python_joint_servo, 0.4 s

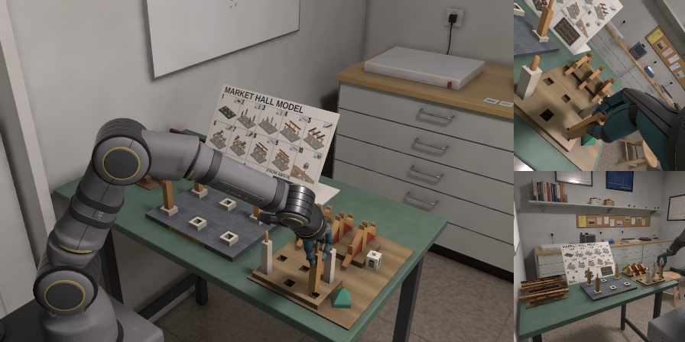R joints 41 20 -2 101 42 38 -72, 466 -260 122, 0 0 -100, 100 0 0, 14, tips 13 27 104, 18 53 105, 3 53 105. Torso joints 507. Base. Camera -295 -701 803, 69 54 -48, 62 -79 0
arm.servo_j([0.713, 0.355, -0.029, 1.759, 0.741, 0.662, -1.252])
arm.gripper.move(0.014)
arm.move_thumb(0.013, 0.027, 0.104)
arm.move_index(0.018, 0.053, 0.105)
arm.move_middle(0.003, 0.053, 0.105)
torso.move(0.507)
base.move(0.000, 0.000, 0.000)

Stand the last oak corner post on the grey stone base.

arm.servo_j([0.596, 0.173, -0.063, 1.692, 0.542, 0.818, -0.936])
arm.gripper.move(0.000)
arm.move_thumb(0.013, 0.037, 0.101)
arm.move_index(0.018, 0.046, 0.103)
arm.move_middle(0.003, 0.049, 0.103)
base.move(0.000, 0.000, 0.001)
